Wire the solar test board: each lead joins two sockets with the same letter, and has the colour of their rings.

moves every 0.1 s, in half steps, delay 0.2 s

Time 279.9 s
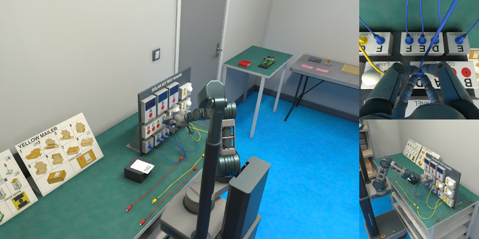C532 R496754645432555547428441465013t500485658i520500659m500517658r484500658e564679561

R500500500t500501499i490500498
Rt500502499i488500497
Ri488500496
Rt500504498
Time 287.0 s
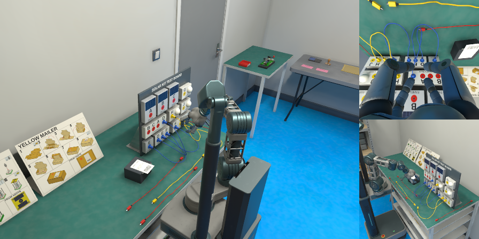C532 R525738613454582533412460476040t500471657i528500658m500531657r469500657e574673527

hold
hold
hold
hold
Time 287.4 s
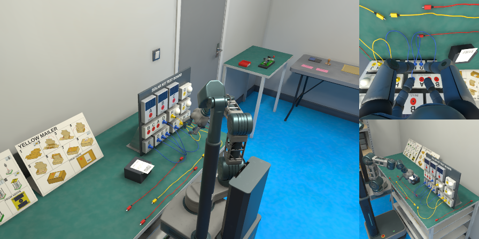C532 R528738610456585531410462477040t500471657i528500658m500531657r469500657e575674524

B494500500
B483500499
B470500499
B459500498
B450500498
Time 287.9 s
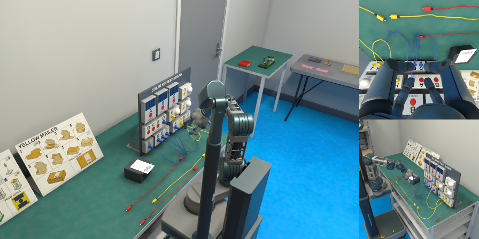C532 R530739609457585530410462477040t500471657i528500658m500531657r469500657e577674522

B443500498
B438500498
B436500497
B437500497
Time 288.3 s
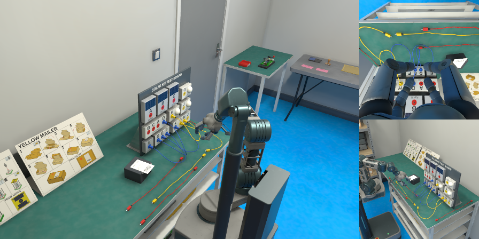C532 R547738596457585531410462477040t500471657i528500658m500531657r469500657e594674509

B440500497
B444500498
B452500498
B462500499
